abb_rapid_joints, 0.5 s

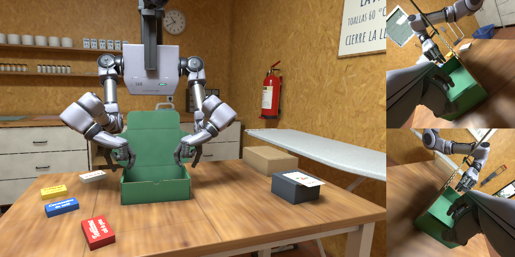R joints 31 -9 86 42 -110 -76, 533 -64 103, 3 18 -98, -12 98 17, 35, tips 15 21 124, 23 72 126, 5 71 125, -11 40 66, -27 37 60. L joints 21 7 102 56 -105 -62, 504 166 103, 7 -17 -98, -11 98 -17, 35, tips 15 -22 124, 23 -72 125, 5 -72 125, -11 -40 66, -27 -38 59. Torso joints 458. Base. Camera 1334 123 380, -98 8 -17, 7 100 2
T_ROB_R: MoveAbsJ [31.5,-9.2,85.7,42.3,-110.2,-75.5], vmax, fine, tool0;
T_ROB_R: g_MoveTo 35.5;
T_ROB_R: Set_thumb [14.7,21.4,124.5];
T_ROB_R: Set_index [22.7,72.2,125.7];
T_ROB_R: Set_middle [5.0,71.5,124.9];
T_ROB_R: Set_ring [-11.3,40.1,66.1];
T_ROB_R: Set_little [-27.0,37.5,59.6];
T_ROB_L: MoveAbsJ [21.3,7.0,101.7,55.7,-104.6,-62.3], vmax, fine, tool0;
T_ROB_L: g_MoveTo 35.3;
T_ROB_L: Set_thumb [14.6,-21.6,124.3];
T_ROB_L: Set_index [22.7,-71.9,125.2];
T_ROB_L: Set_middle [5.0,-71.8,125.2];
T_ROB_L: Set_ring [-11.3,-40.0,66.0];
T_ROB_L: Set_little [-27.1,-37.9,59.2];
Set_torso [458.1];
Set_base [0.0,0.0,0.0];

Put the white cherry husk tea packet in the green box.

T_ROB_R: MoveAbsJ [31.6,-9.2,85.6,42.3,-110.2,-75.4], vmax, fine, tool0;
T_ROB_R: g_MoveTo 34.9;
T_ROB_R: Set_thumb [14.6,21.6,124.0];
T_ROB_R: Set_index [22.8,72.1,125.8];
T_ROB_R: Set_middle [5.0,71.0,124.8];
T_ROB_R: Set_ring [-11.5,40.0,66.2];
T_ROB_R: Set_little [-27.3,37.4,59.7];
T_ROB_L: MoveAbsJ [21.5,7.1,101.7,55.8,-104.6,-62.2], vmax, fine, tool0;
T_ROB_L: g_MoveTo 34.9;
T_ROB_L: Set_thumb [14.7,-21.4,124.0];
T_ROB_L: Set_index [22.8,-71.9,124.9];
T_ROB_L: Set_middle [5.0,-71.3,125.3];
T_ROB_L: Set_ring [-11.5,-39.7,65.8];
T_ROB_L: Set_little [-27.4,-37.8,59.3];
Set_torso [490.8];
